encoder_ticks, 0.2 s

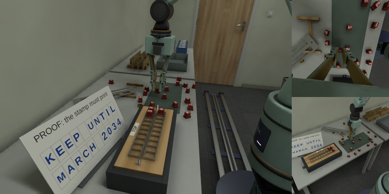R joints 6 29 125 1 26 88, 627 -63 69, 0 0 -100, -100 9 0, 18. Torso joints 37. Base. Camera 511 770 413, 18 -88 -43, -98 -22 3
2118,2378,3474,2055,2338,3051,18,37,0,0,2048

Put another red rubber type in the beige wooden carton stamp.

2056,2351,3483,2054,2360,3102,9,37,0,0,2048
